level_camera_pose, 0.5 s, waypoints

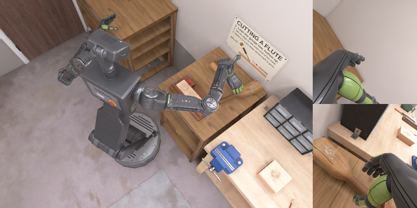R 477 1302 719, 13 98 12, 64 1 -77, 57, tips 15 11 125, 21 82 125, 4 83 125, -13 83 122, -28 85 109. L -313 1181 1174, 97 -5 22, 22 10 -97, 96, tips 15 12 123, 21 -106 124, 4 -106 125, -13 -107 122, -28 -104 102. Base. Camera 2278, -2 91 42, 100 2 0
R619826430513598512564501423057t500500500i500500500m500500500r500500500l500500500 L422795544597495522522510403096t500500500i500500500m500500500r500500500l500500500 B500500500

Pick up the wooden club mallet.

R625834426512599506541500409057l500500501
